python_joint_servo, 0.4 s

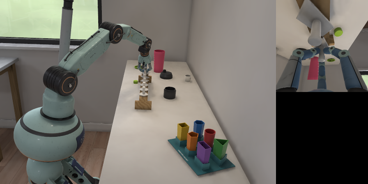R joints -55 49 59 9 43 -94, 369 649 108, 6 46 -88, -80 56 24, 10, tips 0 -14 144, 11 6 144, -11 6 144. Torso joints 252. Base. Camera 347 -1156 673, -1 93 -38, 100 3 3
arm.servo_j([-0.967, 0.857, 1.032, 0.153, 0.743, -1.637])
arm.gripper.move(0.010)
arm.move_thumb(0.000, -0.014, 0.144)
arm.move_index(0.011, 0.006, 0.144)
arm.move_middle(-0.011, 0.006, 0.144)
torso.move(0.252)
base.move(0.000, 0.000, 0.000)

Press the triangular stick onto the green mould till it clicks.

arm.servo_j([-0.969, 0.832, 1.018, 0.146, 0.780, -1.626])
arm.gripper.move(0.000)
arm.move_thumb(0.000, -0.003, 0.139)
arm.move_index(-0.003, -0.001, 0.135)
arm.move_middle(0.003, -0.002, 0.135)
